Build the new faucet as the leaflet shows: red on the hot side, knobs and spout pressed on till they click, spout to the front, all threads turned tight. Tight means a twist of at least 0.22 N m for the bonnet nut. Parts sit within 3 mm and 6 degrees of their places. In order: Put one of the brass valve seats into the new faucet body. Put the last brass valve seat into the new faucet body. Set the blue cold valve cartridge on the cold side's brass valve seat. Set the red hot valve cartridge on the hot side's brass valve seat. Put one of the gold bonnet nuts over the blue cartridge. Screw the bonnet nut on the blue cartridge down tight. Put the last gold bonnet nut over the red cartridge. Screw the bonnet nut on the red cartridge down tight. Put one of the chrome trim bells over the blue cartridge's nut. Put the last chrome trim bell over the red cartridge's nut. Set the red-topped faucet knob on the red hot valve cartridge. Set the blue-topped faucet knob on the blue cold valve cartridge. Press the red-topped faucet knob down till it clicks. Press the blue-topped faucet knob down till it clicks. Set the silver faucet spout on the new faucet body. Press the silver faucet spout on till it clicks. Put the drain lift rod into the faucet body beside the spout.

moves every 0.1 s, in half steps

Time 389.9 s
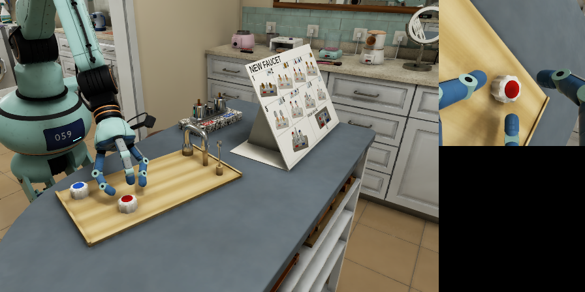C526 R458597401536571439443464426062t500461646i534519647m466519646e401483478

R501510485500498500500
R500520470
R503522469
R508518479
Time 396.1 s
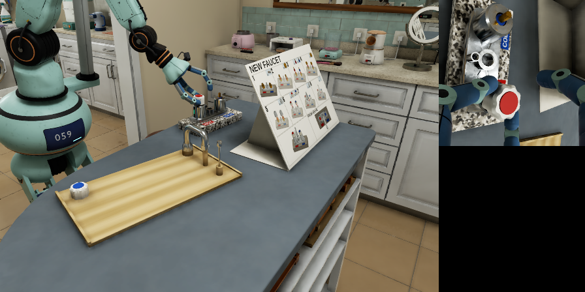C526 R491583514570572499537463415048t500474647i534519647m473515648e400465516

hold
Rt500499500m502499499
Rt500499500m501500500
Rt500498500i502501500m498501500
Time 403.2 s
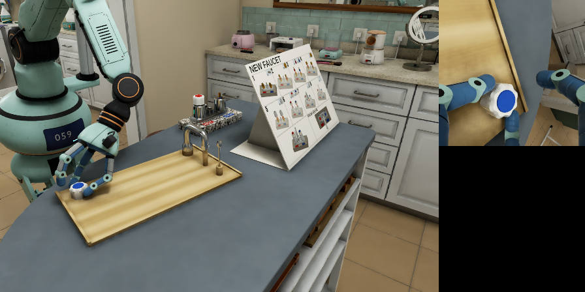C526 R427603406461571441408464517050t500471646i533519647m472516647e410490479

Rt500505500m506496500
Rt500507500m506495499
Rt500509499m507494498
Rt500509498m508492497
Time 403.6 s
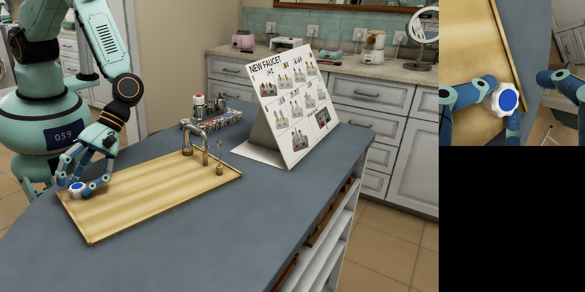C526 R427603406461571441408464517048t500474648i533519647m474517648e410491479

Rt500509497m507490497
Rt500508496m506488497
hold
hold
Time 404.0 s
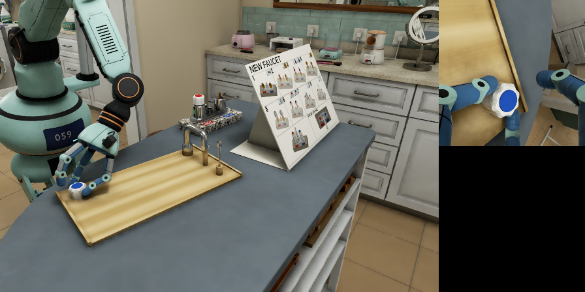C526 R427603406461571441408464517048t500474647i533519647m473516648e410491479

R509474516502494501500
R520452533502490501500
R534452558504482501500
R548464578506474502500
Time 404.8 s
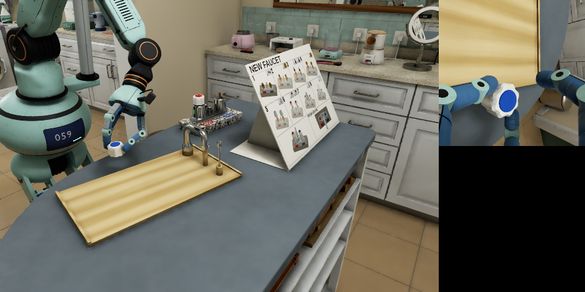C526 R445588435482573434409462484048t500474647i533519647m472516648e407476497

R553476586504466501500
R553476586504466501500
R553476586504466501500
R553476586504466500500
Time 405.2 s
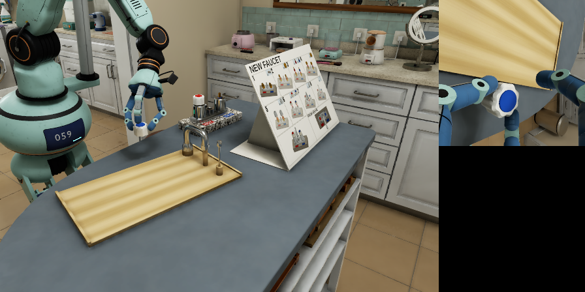C526 R457582454498574433417462460048t500474647i533519647m472516648e404470507

R553478586503464499500
R553480586501466498500
R555478587501466498500
R554480584503466499500
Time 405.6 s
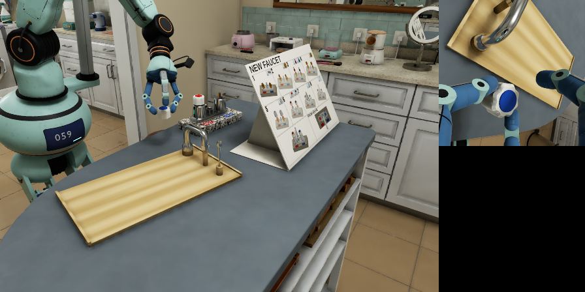C526 R470578474517574435430463439048t500474647i533519647m472516648e402467515

R554480584501466498500
R555482587501468498500
R553484586501470496500
R555486587501470496500
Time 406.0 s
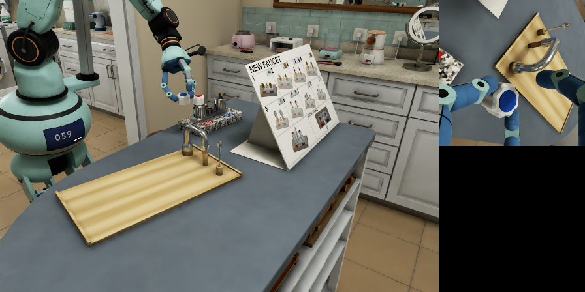C526 R482574493533574441446464424048t500474647i533519647m472516648e401466521

R553488586500470496500
R555490587500472496500
R557490588500474496500
R555494587500474496500
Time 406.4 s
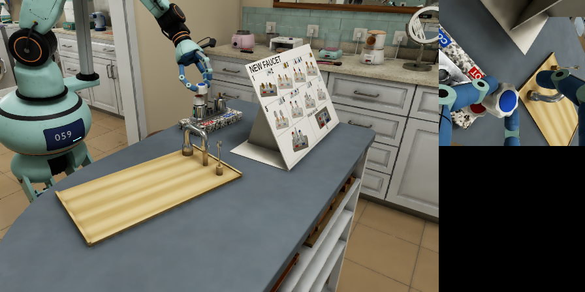C526 R495571513546572449462464415048t500474647i533519647m472516648e404467527

R553502586501476496500
R554508584501478496500
R543522567501484496500
R528534545501490498500
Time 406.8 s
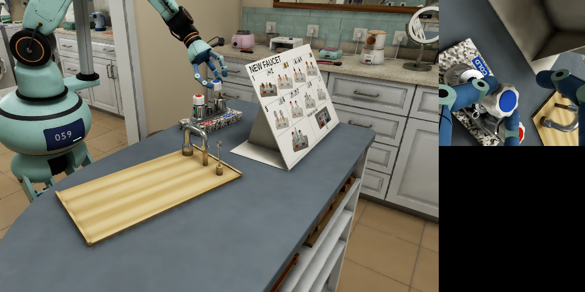C526 R505575529554571456473465410048t500474647i533519647m472516648e409471533

R514524525500494500500
hold
hold
hold
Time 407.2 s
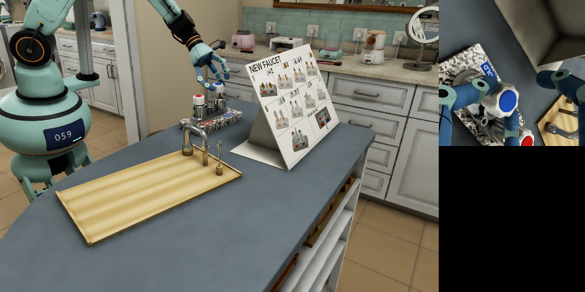C526 R506576531555571457475465410048t500474647i533519647m472516648e412474535

hold
hold
R508502507490508503500
R513506516481516506500
R510512514485512505500
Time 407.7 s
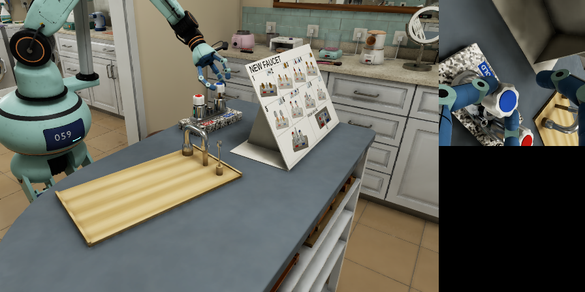C526 R507577533551569449470458414048t500474647i533519647m472516648e415477539

R502516505
R498518499
R500520500
R502516501
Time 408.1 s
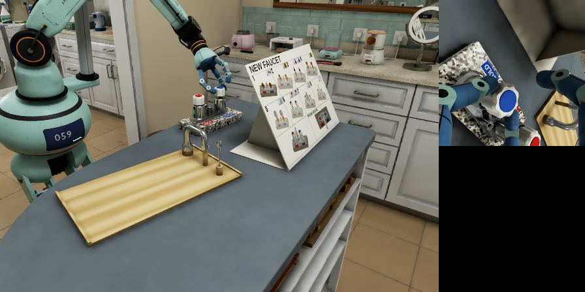C526 R508581533549568446469456416048t500474647i533519647m472516648e418480540

R500510500
R500506500
hold
hold
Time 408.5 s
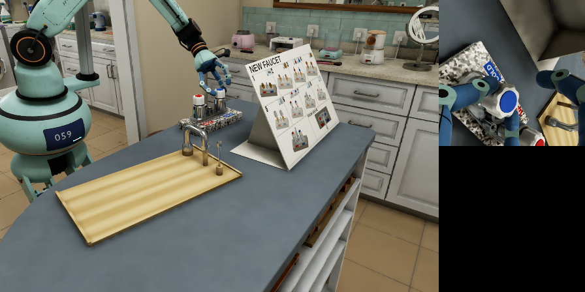C526 R508582533549568446469456416048t500475646i533519647m472516648e419481541

Rt500499500m504498499
Rm502499500
Ri501501500m499500500
Rt500498500i503502500m497501500
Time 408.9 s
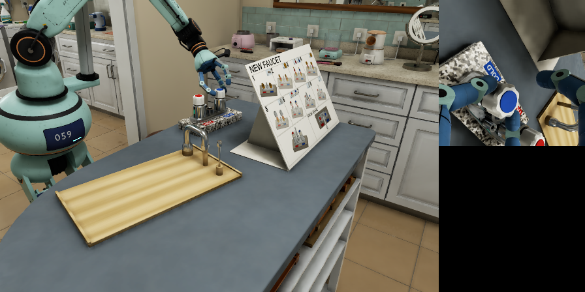C526 R508582533549569446469456416050t500473646i533519647m471518649e419481541

Rt500496500i505503500m495501500
Rt500481500i511506500m487506498
Rt500484500i507504500m490505498
Rt500490500i502501500m495503498
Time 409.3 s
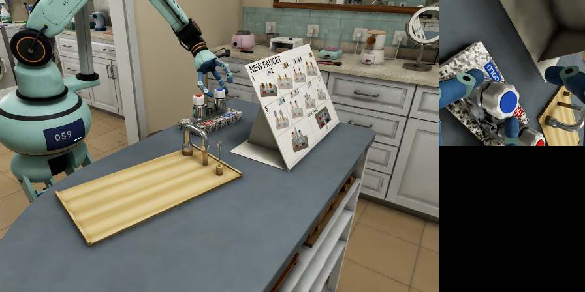C526 R508582533549568446469456416075t500457647i542524647m461522647e419481541

Rt500498500i497498500
hold
Rm501500500
hold
hold
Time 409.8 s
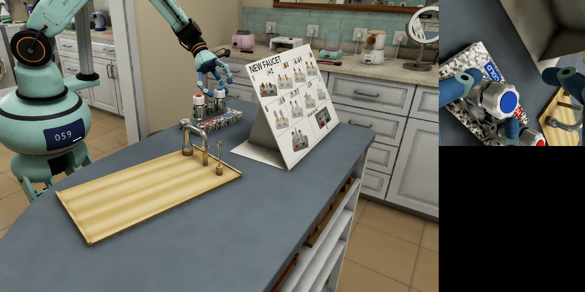C526 R508582533549568446469456416073t500456647i539522647m462522646e419481541

R500488500500502500500t500505500i496497500m504497500
R500476500
R500472500t500505500i495497500m504497500
R500470500t500505500i495498500m504498500
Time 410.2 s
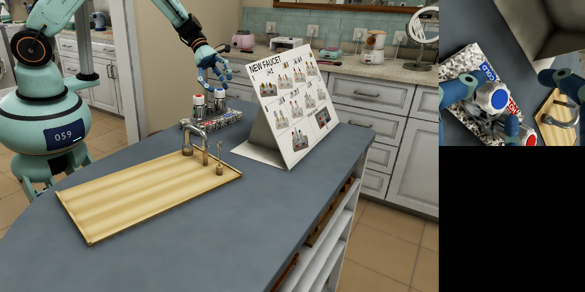C526 R508577533549568446468456416063t500461647i534520647m465520647e417479540

R500470500t500505500i495498500m504498500
R499474497t500505500i495497500m504498500
R493480491502496505500t500505500i495497500m504498500
R485484484507494511500t500505500i495497500m504498500
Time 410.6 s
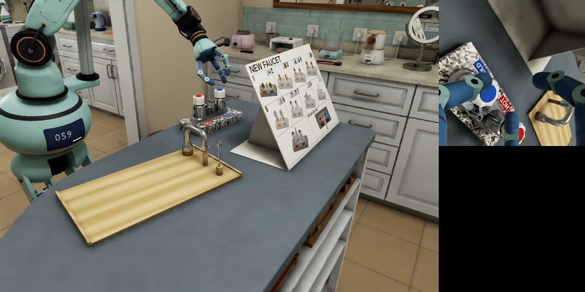C526 R507572532548570448471457415051t500468647i529517647m470517647e414476539

R482488480508494512500t500505500i495497500m504498500
R482492478508492514500t500505500i495497500m504498500
R481496478510490514500t500505500i495497500m504498500
R481498478511488515500t500505500i495497500m504498500
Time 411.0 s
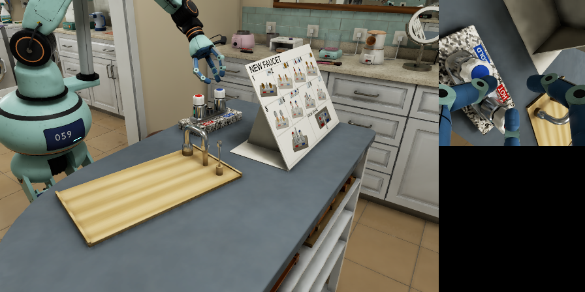C526 R502571528544578456481460410038t500474647i523513647m475515647e409471533

R481498478511488515500t500505500i495497500m504497500
R481500478512488513500t500505500i495497500m504497500
R482502478513486511500t500505500i495497500m504497500
R481502478514486509500t500505500i495497500m504498500
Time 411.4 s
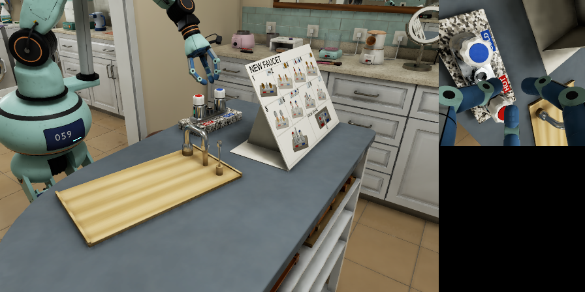C526 R498571523541585468494467406026t500481647i517510647m479512647e404468528

R481504478512486509500t500505500i495497500m504498500
R481504478511486506500t500505500i495497500m504498500
R480506480511486504500t500505500i495497500m504498500
R480506480509488504500t500505500i495497500m504498500
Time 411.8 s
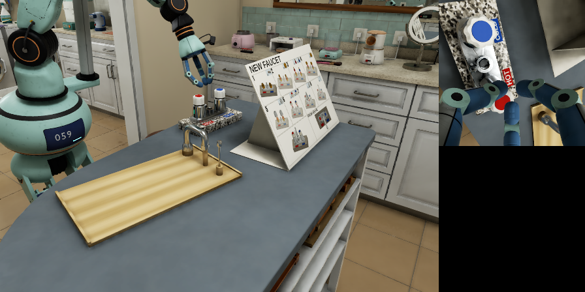C526 R494572518540589479506475403014t500487647i511507647m484509647e400465523

R480508480507490505500t500505500i495497500m504498500
R482510480506490502500t500505500i494497499m504497500
R485516484506494502500t500505500i494497499m504497500
R488518487503496503500t500505500m505497500
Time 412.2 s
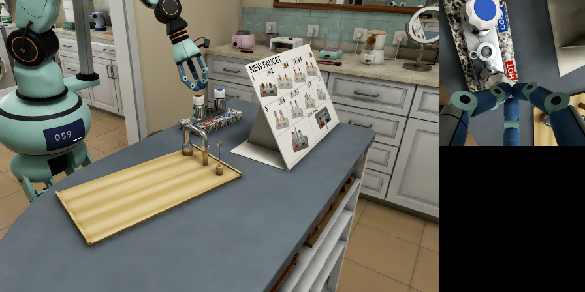C526 R490575515540591485512479403003t500492647i506504647m488506647e398464520

R494522493m505498500
R498524499m505498500
R499520502t500503499m505497500
R500514500m504498499
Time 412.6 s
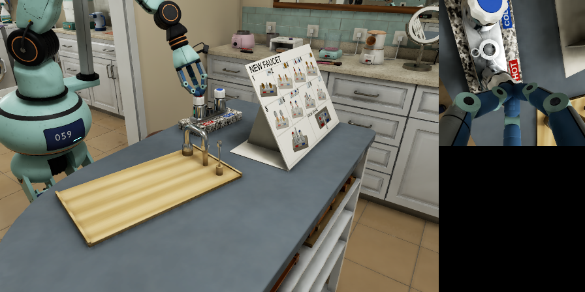C526 R490579514540591485513479403000t500494648i506505648m492505648e400465520

R498514499t500510495i488492493m510494494
R499520497t500521487i474484480m523486481
R499526497t500530477i464477463m534479466
R500530496t500530476i463476460m535478463
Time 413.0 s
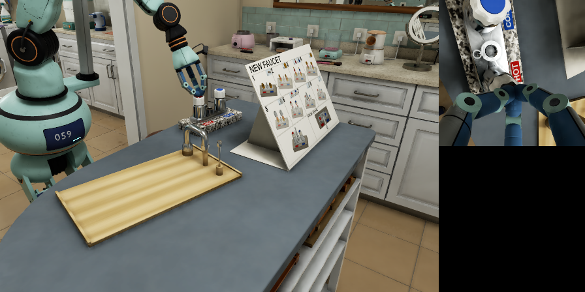C526 R490580515541590486513479403000t500497645i505506647m495506646e400465520

R500534496m534478464
R498538493t500528478
R498538493m533477465
R499538491500500504500m533477466
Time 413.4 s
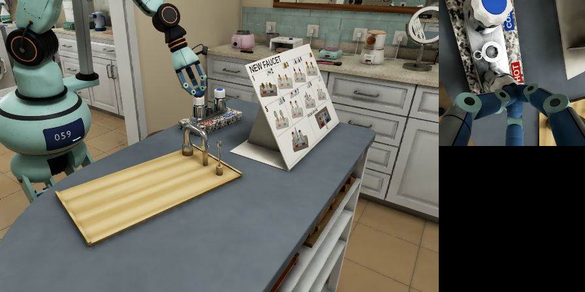C526 R490580515541590486513479403000t500499644i505506647m495507645e401466520

hold
hold
R501500492
R507468498
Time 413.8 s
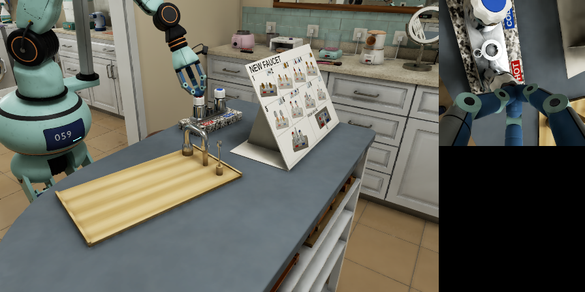C526 R490579515540591486513479403000t500498645i505506647m495506645e400465520

R534454528500494500500
R554462561499486497500
R563484571499484497500
R560502563500488500500
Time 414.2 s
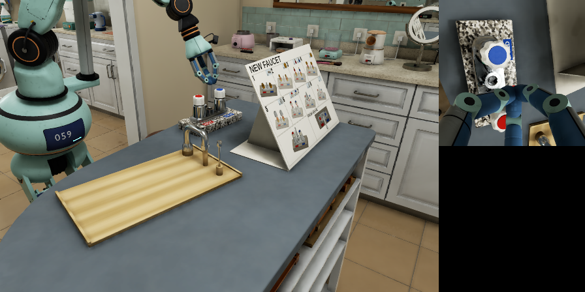C526 R501573527542590489521479405000t500498645i505506647m495506645e403467523

R546512549501490503500
R529520532
R515524516t500526480i465477464m531480469
R504526506501498498500t500520485i471481473m526483477
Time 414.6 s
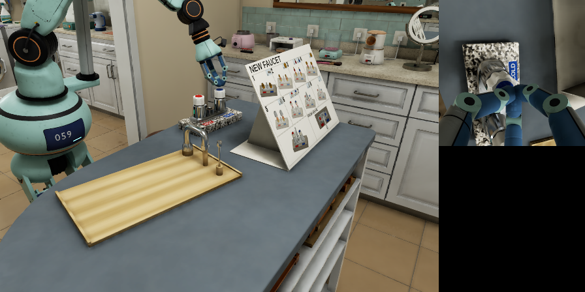C526 R507577533541591491525479405000t500497645i505506647m495506645e410472526

R500520500t500514490i478485482m519488485
R498514499t500508494i486490489m511492492
R500514500t500502498i494496496m503498498
R500516500t500500499i496498497m501499499
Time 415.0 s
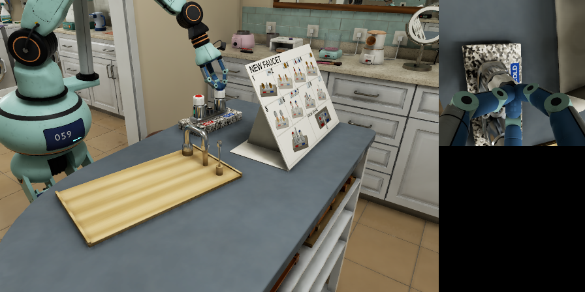C526 R507580533542590491525479406000t500496645i506506647m494506645e411473526

R498522499t500512493i482489487m515491490
R500528500t500522484i469481471m527483476
R500534500t500528479i463477461m533479467
R501536498
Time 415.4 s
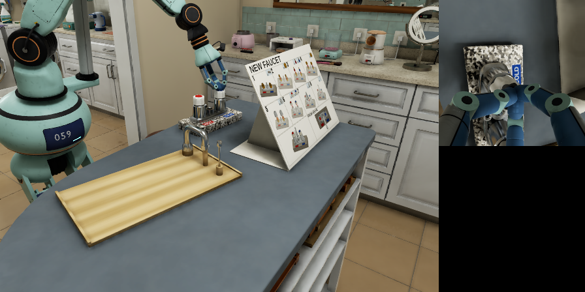C526 R507581534543590491525479406000t500499642i505507647m496508643e412473527

R500534496t500525482m532477469
R500534494i463476462
Ri463475462
hold
R501528492i464475463m532477470
R501496492t500514490i474481475m523483481
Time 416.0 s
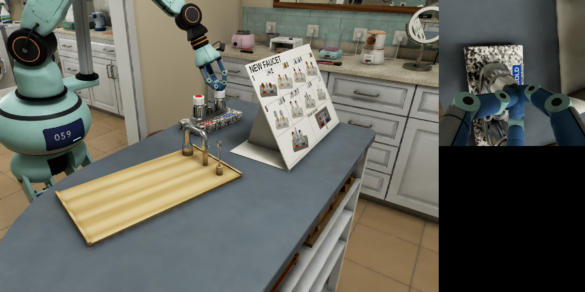C526 R507581534543590491525479406000t500500642i505507647m496508644e412473527

R501460485500502504500t500491501i497495493m501496497
R492446454498510499500t500477503i516506499m484506502
R476458421497518497500t500479503i517509501m481507503
R472478404496524494500t500483502i515509502m484507503
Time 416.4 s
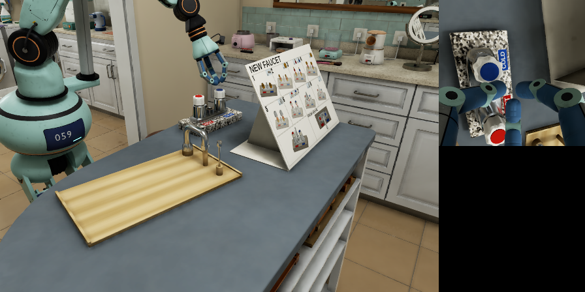C526 R504572524542590487518478404021t500480646i515509645m485510645e406469523

R473488400494526493500t500493501
R474492398494528493500
R472496398495528492500
R473498400495528492500
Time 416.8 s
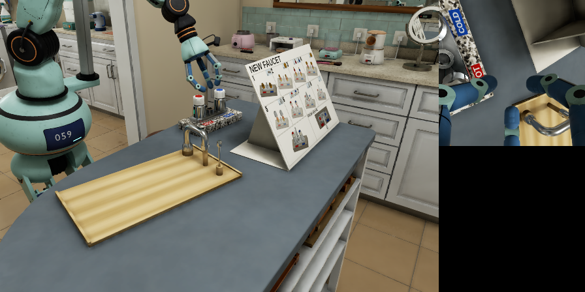C526 R498570501543587476497474403037t500473647i523513646m477513646e401466517

R473502400496528494500
R474504398496528494500
R472508398495528492500
R473512400494526493500
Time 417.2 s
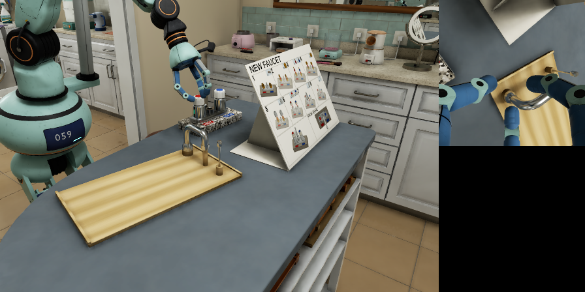C526 R492571478542584465476473407038t500473647i523514646m477513646e399466512

R474516403495524496500
R481524420497520497500
R487530444498514499500
R493520472
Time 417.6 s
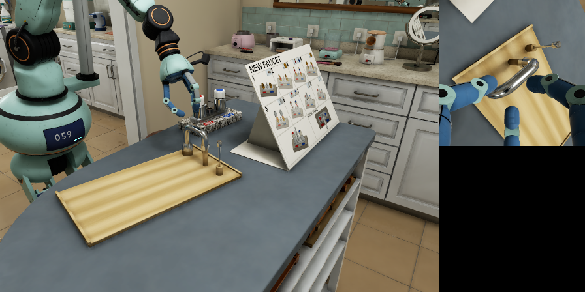C526 R488576460538582458462472412038t500473647i523514646m477513646e401468506

R498506493
hold
R500500500
R501504498
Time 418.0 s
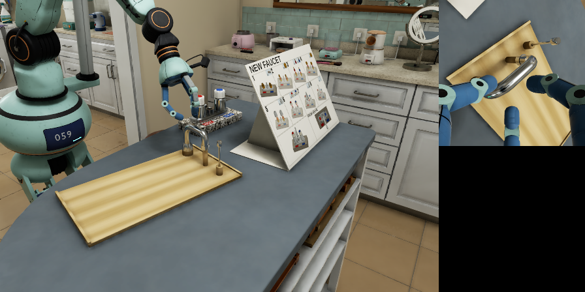C526 R487577459537582457461472412038t500473647i523514646m477513646e402469506

R507516486
R512528474
R513532477
R510524485
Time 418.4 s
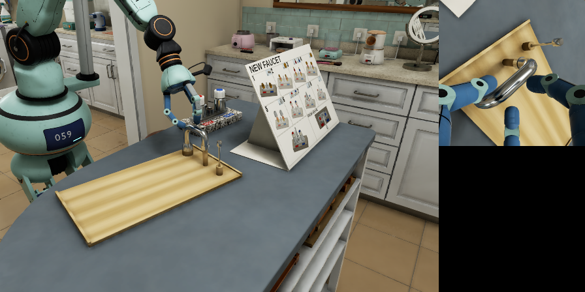C526 R489582455537582457461472412038t500473647i523514646m477513646e406472503

R507516492
R506510496
R503506497
hold
